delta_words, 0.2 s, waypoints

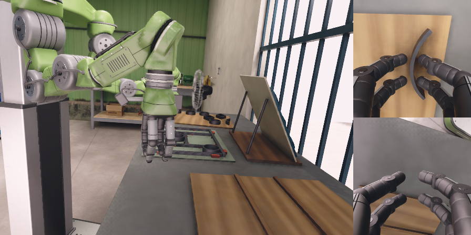R -35 188 477, 0 100 0, -31 0 95, 17, tips 18 -16 147, 18 17 147, -18 16 146, -18 -16 146. L -18 280 1356, 0 100 0, -99 0 14, 14, tips 18 15 146, 18 -15 147, -18 -15 147, -18 15 146. Base. Camera 314, 1 21 98, 100 -7 0

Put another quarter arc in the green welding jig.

R right 0 ccw 1 close 1t500500500i500500500m500500500r500500500 L down 4 ccw 1 close 14t500492500i500508500m500508500r500493500 B500500500
